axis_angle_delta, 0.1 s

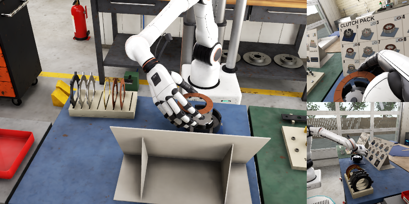R 606 -104 137, 0 78 -62, 100 -1 -1, 126, tips 21 -1 177, 30 139 178, 5 154 176, -19 153 168, -42 144 147. Base. Camera 1537 -222 850, -79 -3 -61, -4 100 1

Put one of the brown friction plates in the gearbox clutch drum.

position: 0.2 2.8 -2.3; rotation: 0.97 0.00 -0.25 1.5; gripper: 11.1; thumb: 0.2 1.4 0.2; index: -0.1 -1.4 0.2; middle: 0.0 0.0 0.0; ring: 0.0 -0.1 0.0; little: 0.0 0.0 0.1
base: 0.0 0.0 0.0
